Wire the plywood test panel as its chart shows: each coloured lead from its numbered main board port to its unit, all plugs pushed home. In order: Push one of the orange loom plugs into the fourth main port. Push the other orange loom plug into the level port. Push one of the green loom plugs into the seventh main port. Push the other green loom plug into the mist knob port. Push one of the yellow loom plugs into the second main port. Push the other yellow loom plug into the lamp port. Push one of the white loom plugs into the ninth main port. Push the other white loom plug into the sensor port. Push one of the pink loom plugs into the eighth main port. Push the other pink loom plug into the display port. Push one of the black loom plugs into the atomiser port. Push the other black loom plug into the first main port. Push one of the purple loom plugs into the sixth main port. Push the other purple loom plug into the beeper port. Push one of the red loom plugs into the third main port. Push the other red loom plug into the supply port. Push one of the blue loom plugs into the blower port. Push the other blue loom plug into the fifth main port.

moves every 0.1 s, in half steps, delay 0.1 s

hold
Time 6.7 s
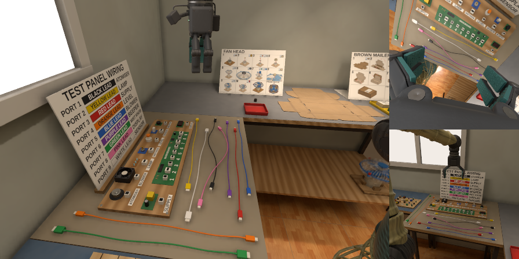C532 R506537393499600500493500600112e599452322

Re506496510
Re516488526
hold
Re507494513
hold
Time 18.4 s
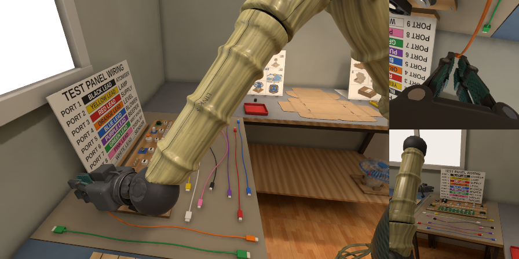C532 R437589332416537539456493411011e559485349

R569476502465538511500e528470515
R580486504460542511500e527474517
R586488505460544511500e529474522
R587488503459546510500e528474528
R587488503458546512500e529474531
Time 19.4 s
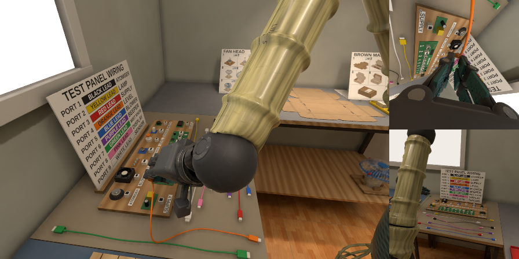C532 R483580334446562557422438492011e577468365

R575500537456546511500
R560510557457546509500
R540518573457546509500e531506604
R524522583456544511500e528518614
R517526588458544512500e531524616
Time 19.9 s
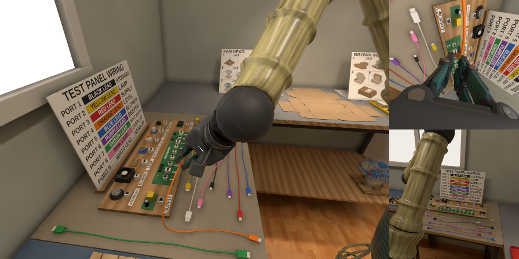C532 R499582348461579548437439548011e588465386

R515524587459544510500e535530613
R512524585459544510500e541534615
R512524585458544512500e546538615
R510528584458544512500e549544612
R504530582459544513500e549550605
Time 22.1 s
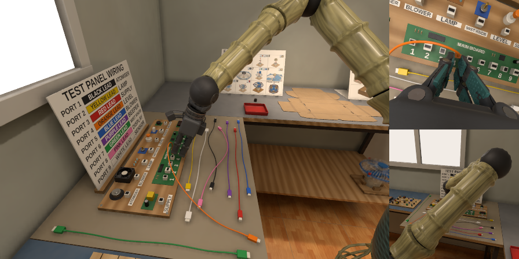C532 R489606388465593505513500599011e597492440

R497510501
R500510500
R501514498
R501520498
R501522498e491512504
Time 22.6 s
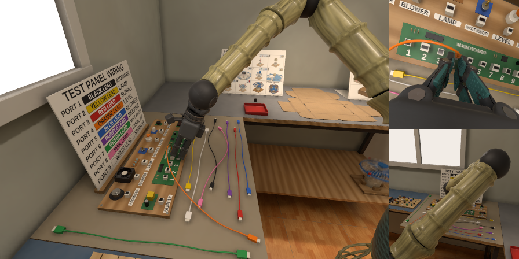C532 R488609388464593505513500599011e596493440

R500520500
hold
R500502500
R500496500
R501494498
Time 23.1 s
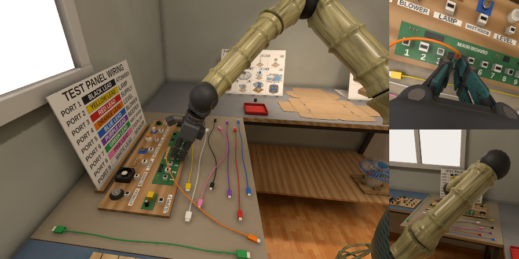C532 R488610388464593505513500599011e595494440

hold
hold
R502498501
R502500501499500502510
R501500498500500500507
hold
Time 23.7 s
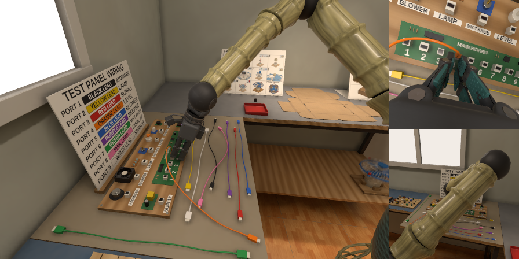C532 R488610388465593504513500599013e596494441

hold
R503496499
R514480499
R530462495498500499500
R548450491497502489500e544490519
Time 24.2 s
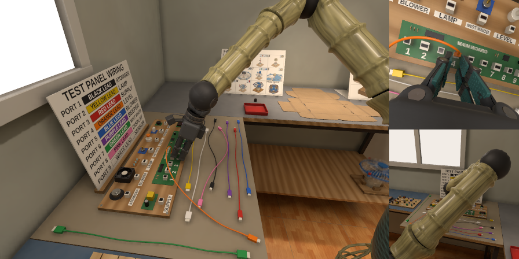C532 R490608388465594505513500599018e597493441

R561450487493504478500e539496521
R565462471489506465500e519498510
R568474448486508454500e490504497
R562484422485508447500e457508479
R555492405483510441500e432510466
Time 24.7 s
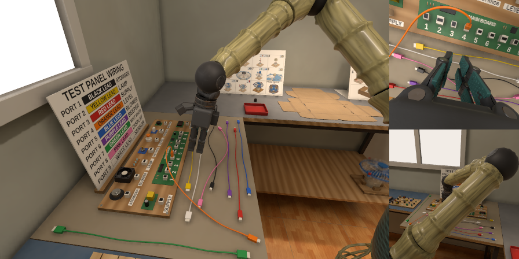C532 R506597382488599498518504598018e604491443

R550500393480510440500e415518460
R545502388480510440516e411528460
R544502390481510438500e409540459
R543504389481510438500e409548459
R542506391480512440500e411556462
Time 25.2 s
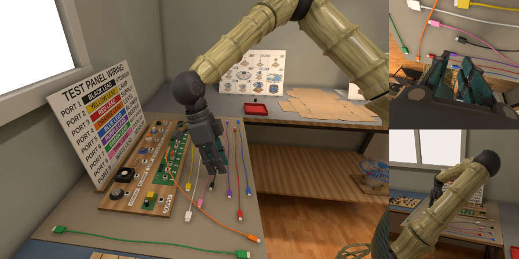C532 R520597354539590481530507595034e583496433

R543508394480512440500e415562464
R542510400481510442500e422568468
R537516409482510448500e428572473
R533526425486508454500
R527534444487508464500
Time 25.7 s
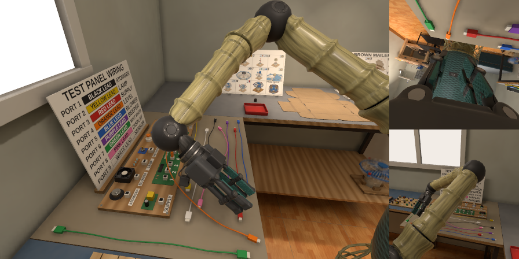C532 R531599327576554464541503591034e562512423

R520540466490506477500
R514538482495504488500
R506526492498502495500
R502512496
hold
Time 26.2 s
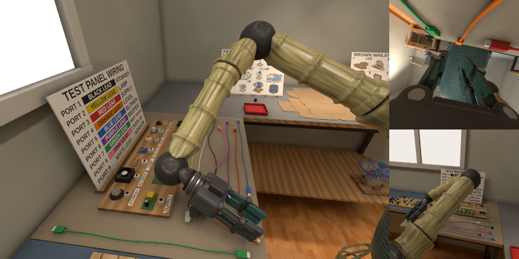C532 R536608318583536458545500589034e553523420

hold
hold
R498514499500500500486
R496528498
R496530498
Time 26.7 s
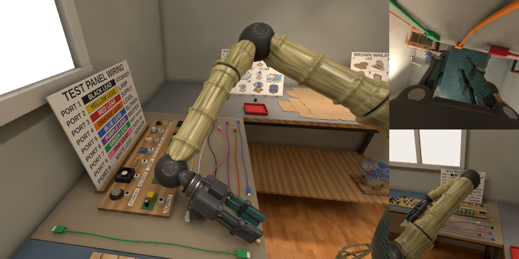C532 R536610318583536458545500589025e553524420

R498522499e495518502
R500514500
R500508500
hold
R500506500502502501480
hold
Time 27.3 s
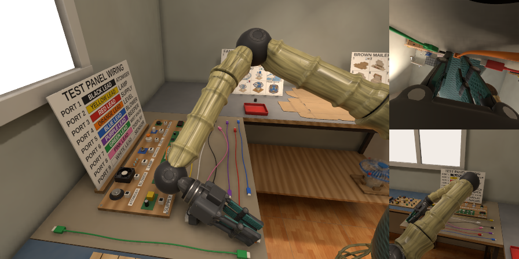C532 R535614318583535458545500589020e551528419

hold
hold
hold
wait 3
R493488512503498504500
R484468526503498506500
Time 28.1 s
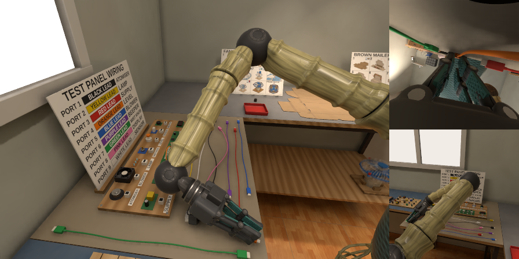C532 R535614318583536457546501589011e551528420

R477444535506498514500
R473430542508496523500e542436515
R464426560509494530500
R455430576511492535500
R450446591512492538500
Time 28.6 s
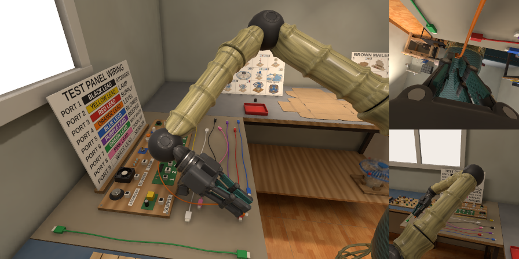C532 R528600329577552462543503590011e561514424

R448462599513492539500e559454529
R447472605513492539500e557466533
R446476607515492540500e556468532
R448476606514492541500e556472532
R449478604514490541500e556476532
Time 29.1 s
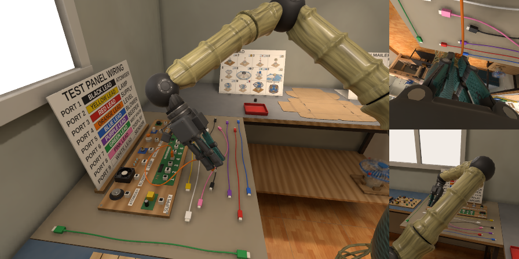C532 R514589356554579473535507593011e577502432

R448480606513492539500e554482531
R448480608513492539500e553486532
R447482605514492541500e552492534
R445486604514492541500e550498533
R440492602514494541500e544504532
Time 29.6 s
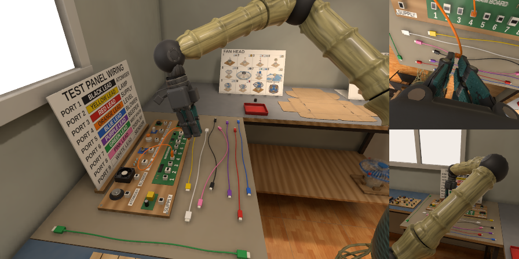C532 R499583385523596486526508596011e592498442

R433498601514494541500e536510530
R429508596514492541500e528514528
R431522588513492539500e520520526
R439550565513494536500e510524523
R450574539511494535500e502528522
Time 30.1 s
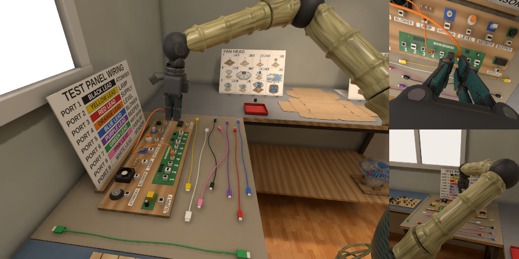C532 R481583412487599498517504598011e600501450

R464580517510494528500e495524513
R473570504507496522500e488518505
R479556500504498514500e484516501
R482542500e480514499
R488528498
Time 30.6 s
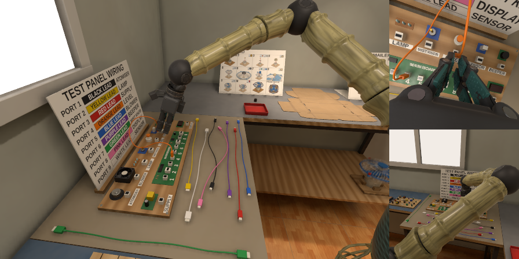C532 R471601418465594504513500599011e598507453

R492514498
R496504498
R498502499
hold
hold
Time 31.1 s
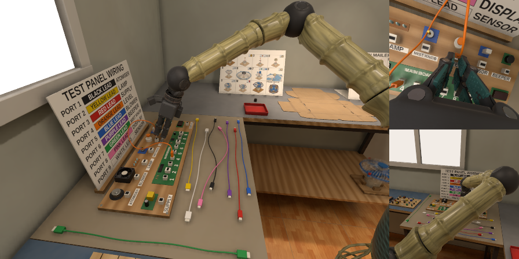C532 R469605418464593504513500599011e595509452

hold
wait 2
R502506501
R502512501
R503512499
R501510498
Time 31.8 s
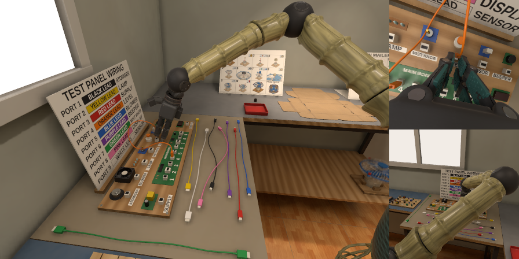C532 R469607418465593504513500599011e595509452

R500510500
R500514500
R500520500
R500526500
R500526500499500497500
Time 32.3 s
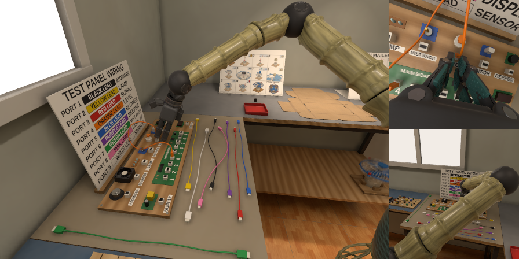C532 R469608418463593505513500599011e595509452

hold
R500504500
R501496498e499504502
R501496498
R501496498
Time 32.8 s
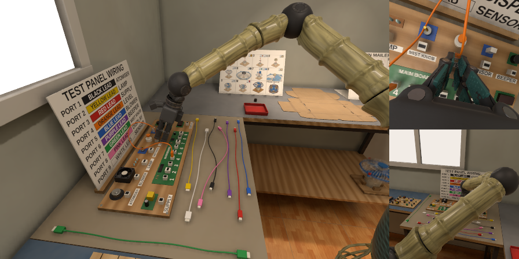C532 R469610418464593504513500599011e595510452

hold
R502496501
R501496498
R501498498
R501502498502500501510
